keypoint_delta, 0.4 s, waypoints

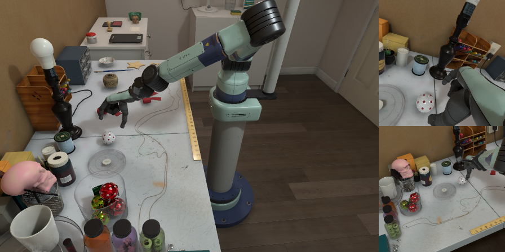R -268 562 743, -28 93 -23, -94 -22 26, 48, tips 15 4 125, 15 90 125, 6 44 75, -10 40 67, -21 39 60. Camera 1394, 2 61 79, 100 -4 0

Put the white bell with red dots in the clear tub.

R484563480504501499495499502t500500499m500500500r500500500l500500500
